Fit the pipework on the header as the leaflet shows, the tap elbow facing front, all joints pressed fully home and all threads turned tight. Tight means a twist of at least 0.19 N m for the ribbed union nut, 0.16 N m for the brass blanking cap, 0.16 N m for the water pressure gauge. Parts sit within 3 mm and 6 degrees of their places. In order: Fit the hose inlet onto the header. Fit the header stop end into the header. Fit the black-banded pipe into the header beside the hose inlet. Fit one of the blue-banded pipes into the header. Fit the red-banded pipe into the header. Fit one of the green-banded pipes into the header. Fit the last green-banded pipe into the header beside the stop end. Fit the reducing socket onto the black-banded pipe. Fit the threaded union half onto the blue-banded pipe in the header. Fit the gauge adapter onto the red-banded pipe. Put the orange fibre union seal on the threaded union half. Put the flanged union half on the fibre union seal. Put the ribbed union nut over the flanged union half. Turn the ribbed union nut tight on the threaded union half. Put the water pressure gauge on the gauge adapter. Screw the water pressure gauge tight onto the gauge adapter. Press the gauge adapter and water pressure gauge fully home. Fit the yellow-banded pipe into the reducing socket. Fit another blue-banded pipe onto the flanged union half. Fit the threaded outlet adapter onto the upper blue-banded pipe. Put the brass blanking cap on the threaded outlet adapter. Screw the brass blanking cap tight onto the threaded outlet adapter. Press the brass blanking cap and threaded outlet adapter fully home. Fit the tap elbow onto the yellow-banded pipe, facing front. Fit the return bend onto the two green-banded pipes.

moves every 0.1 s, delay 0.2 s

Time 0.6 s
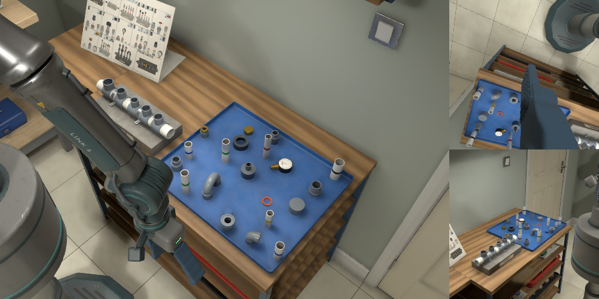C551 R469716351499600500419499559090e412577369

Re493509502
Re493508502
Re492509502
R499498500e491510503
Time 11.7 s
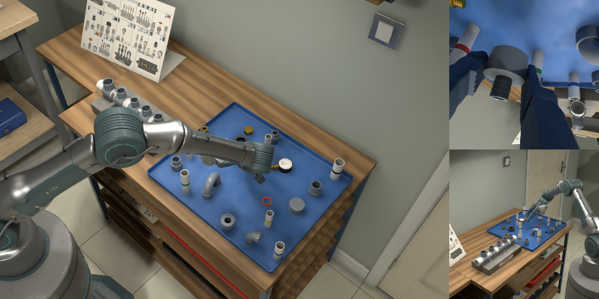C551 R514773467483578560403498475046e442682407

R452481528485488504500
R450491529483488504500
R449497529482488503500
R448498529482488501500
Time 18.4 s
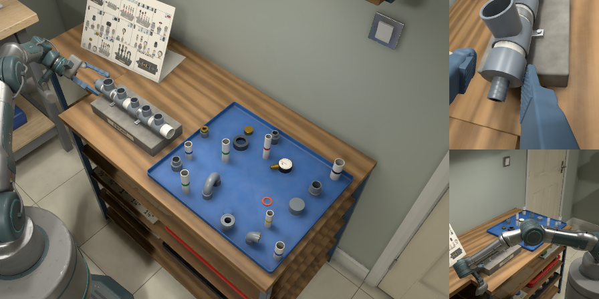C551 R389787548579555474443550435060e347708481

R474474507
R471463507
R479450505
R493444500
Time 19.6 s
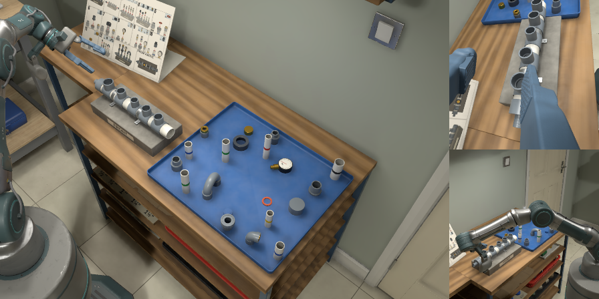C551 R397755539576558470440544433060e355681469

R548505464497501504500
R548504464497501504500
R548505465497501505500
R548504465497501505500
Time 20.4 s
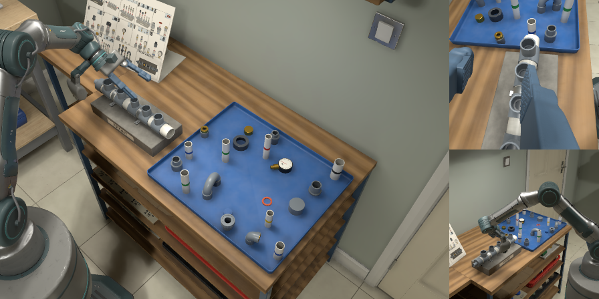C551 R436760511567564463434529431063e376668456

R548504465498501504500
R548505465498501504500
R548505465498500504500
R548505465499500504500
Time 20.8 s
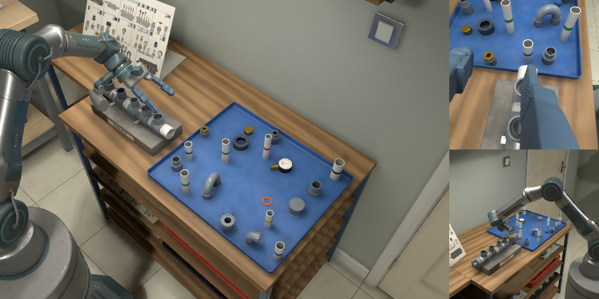C551 R455763497562567459431523431063e387665450

R547505465499500504500
R548505465499501504500
R548505465498501503500
R548504465498500503500
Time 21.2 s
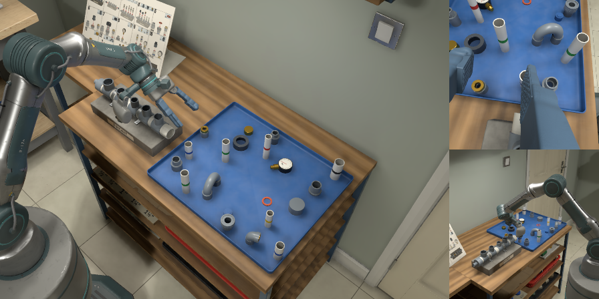C551 R474766484558570458430517431063e398665445

R547505465499500503500
R547505465499500503500
R547505466499500503500
R547505466499500503500
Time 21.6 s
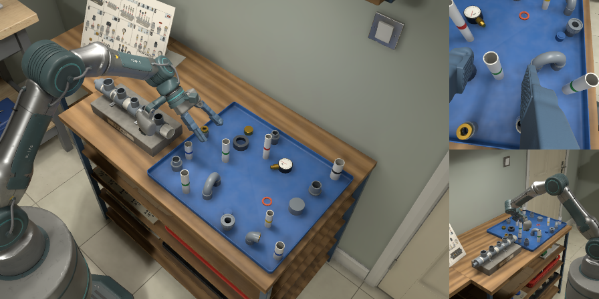C551 R494768470554572456428511431063e409668439

R547505466499500502500
R547505466499500502500
R547505466499500502500
R547504466500500502500
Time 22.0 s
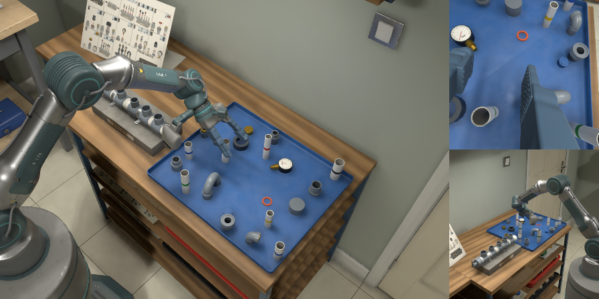C551 R511770458550573454428507431063e417671435

R547504466499500502500
R547504466499500502500
R547505467499500502500
R545508467499500502500
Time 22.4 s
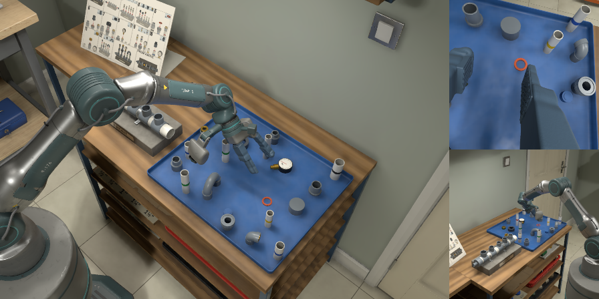C551 R533773443546575453427503432063e432682429

R535521474500500502500
R523534483
R512534491
R507525493
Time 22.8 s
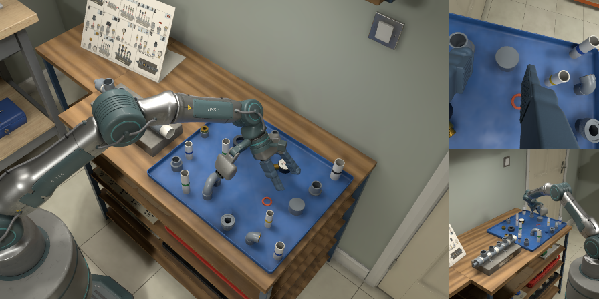C551 R550780431543577453426499432063e443695424

R503511496
hold
R498498501
hold
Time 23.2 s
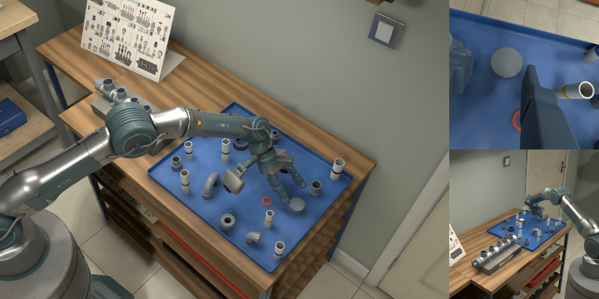C551 R553789429543577453427500432063e445699424

hold
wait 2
R497498501
hold
R497498501
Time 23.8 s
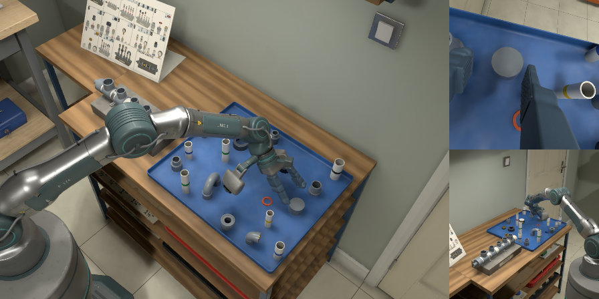C551 R553789429544577453427500432063e445699424

hold
hold
R501503497499500500500
R504508494
R508515490
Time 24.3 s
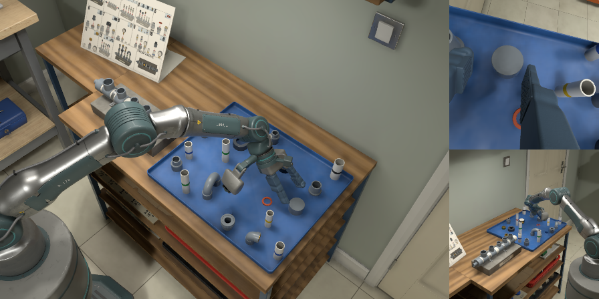C551 R552789430544577453427500432063e445699424

R510517488
R509515489
R507511492
R503504497
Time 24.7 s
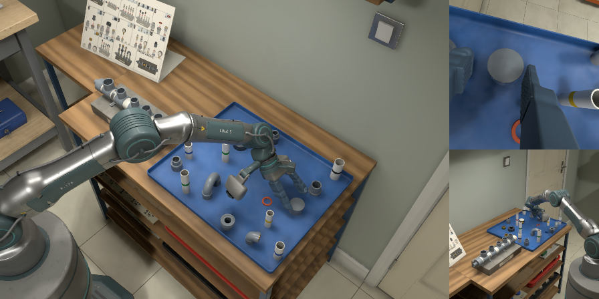C551 R556795426543576452427499432063e449706423

R500501499
hold
R499498500500500500460
R499498500500500500460
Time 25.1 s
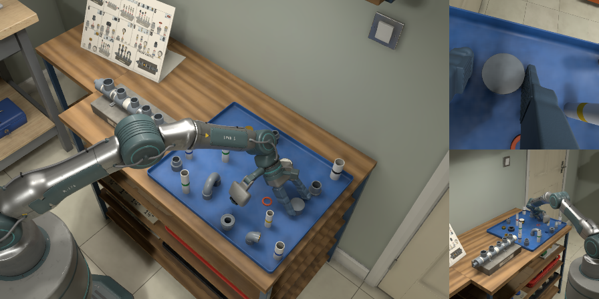C551 R558798424543576452427499432063e449708423

R498498500500500500460
hold
R498498499500500500460
R498499499500500500490
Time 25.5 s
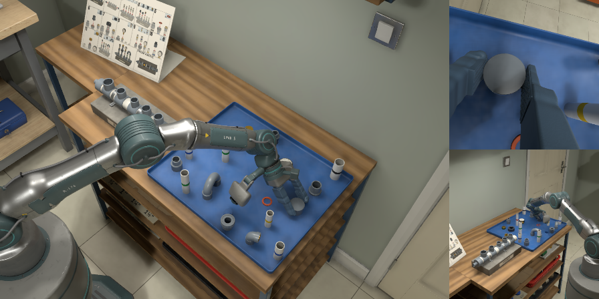C551 R558798425544576452427499432047e449708423

R499499499500500500490
R499498500500500500490
hold
hold
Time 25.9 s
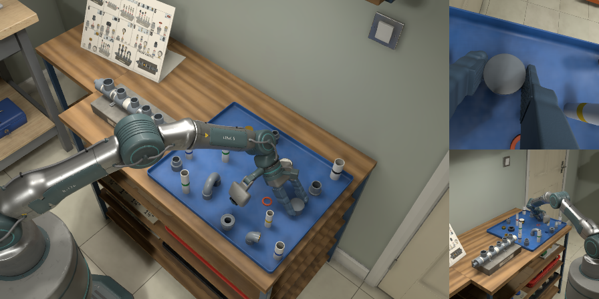C551 R558798424543576452427499432047e449708423

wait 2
R497490501501500500500
R493481503501500502500
R480475510504501507500
R466477518507503512500
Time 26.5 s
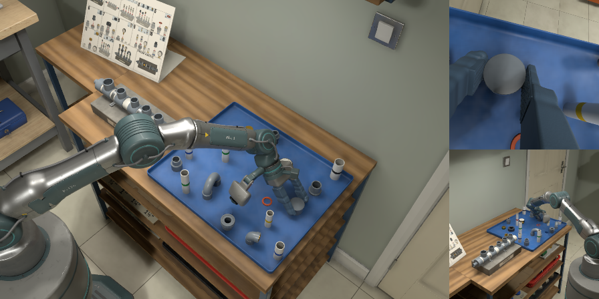C551 R557795425543577453427499432047e449705422

R457479525509503515500
R453482527510503517500
R453484527511503518500
R453485527512503519500
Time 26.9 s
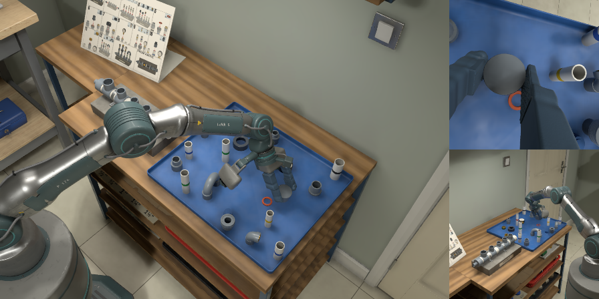C551 R542787434527588460426493434047e444695423

R453485527512502518500
R453485527512502517500
R453484527513501517500
R454485527514501517500
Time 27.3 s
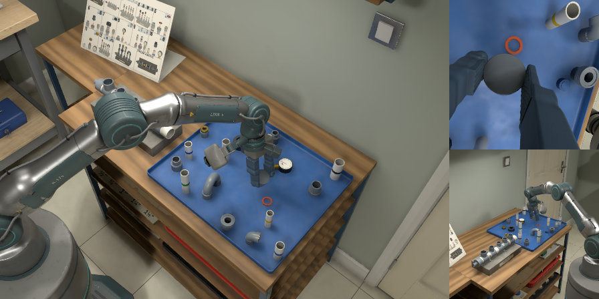C551 R524781444504596474426485434047e440688423

R455484526514501516500
R455484526514501516500
R455483527515500515500
R456484527516500515500
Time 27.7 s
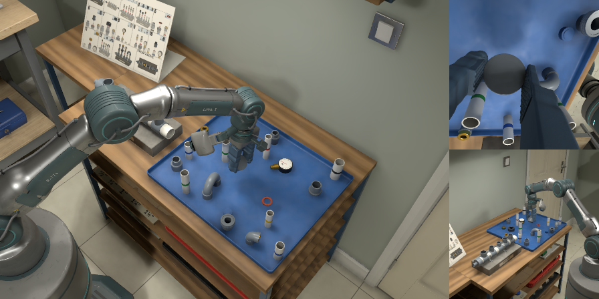C551 R507776455483598491429482432047e436682422

R456484526516500515500
R457484526517500514500
R457483526517500513500
R457482526518501512500
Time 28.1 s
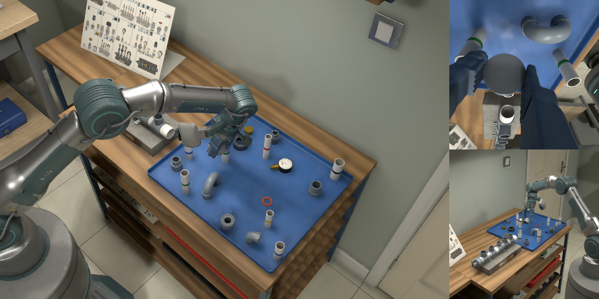C551 R490770465464593512433483428047e432676420

R457483526518501512500
R458484526518500511500
R459485526518500511500
R460489525518501510500
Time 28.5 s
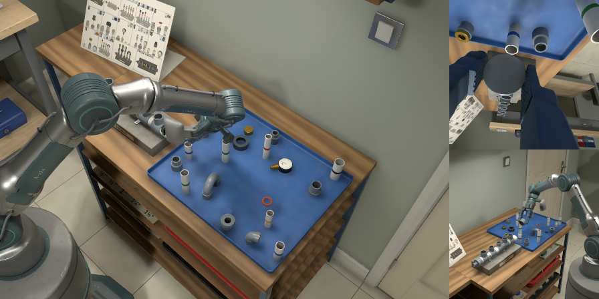C551 R473764476451581532435491425047e427670418

R466508520515501509500
R474530515512500507500
R485547509507500504500
R494551503
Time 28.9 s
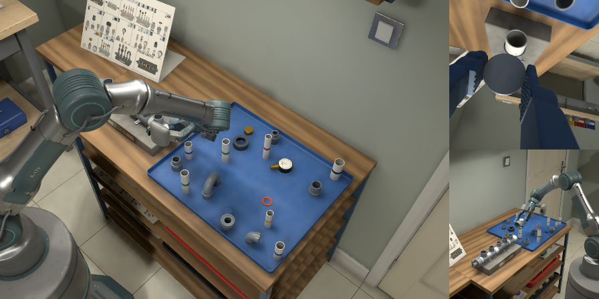C551 R460767484442566548435499424047e427670418

R497541500
R497528500
R498513500
R498504500
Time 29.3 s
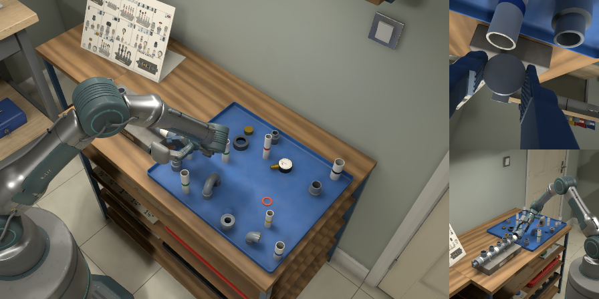C551 R458784485442564550435500424047e433678422

hold
hold
R496498503
R493498506
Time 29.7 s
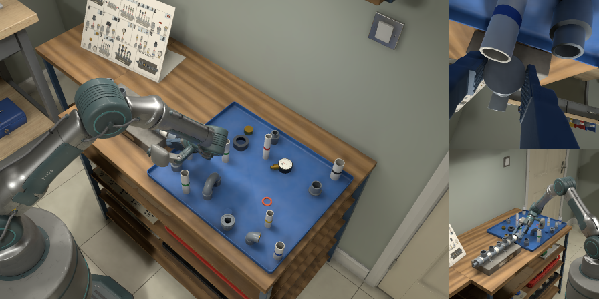C551 R458785485442564550435500424047e433678422

R489498508
R488498509
R487498510
R487499510
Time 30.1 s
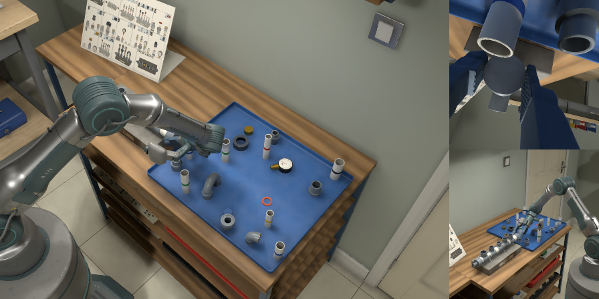C551 R455785488442564550435500424047e431677423

R489499508
R492498506
hold
R495498503
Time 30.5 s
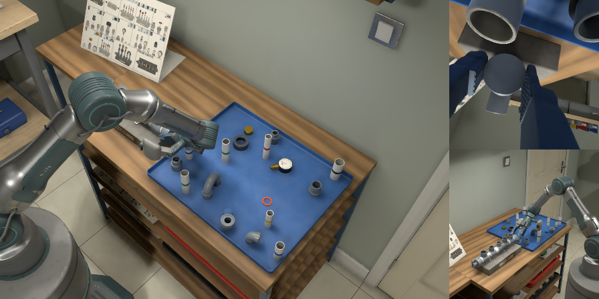C551 R451785491442565550435500424047e430676425

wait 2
R497498502
R498498500500499500513
R498499499
R497499499
hold
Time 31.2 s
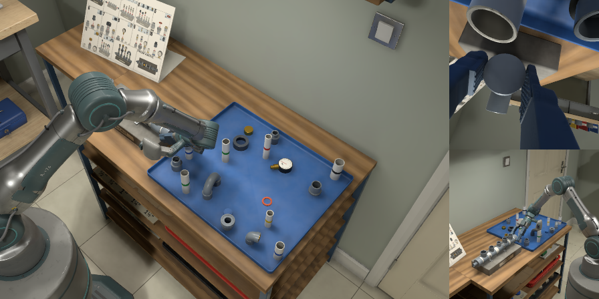C551 R451785491442565549435500424052e430676425

hold
hold
hold
hold
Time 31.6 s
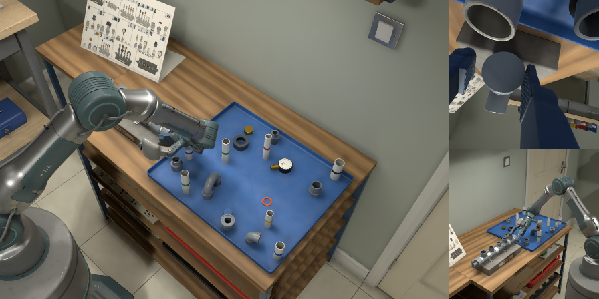C551 R451785491442565549435500424060e430676425

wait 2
R499499500501500500460
R500499500501500500460
R500499500500500500460
R500498500500500500460
R499498500500500500490
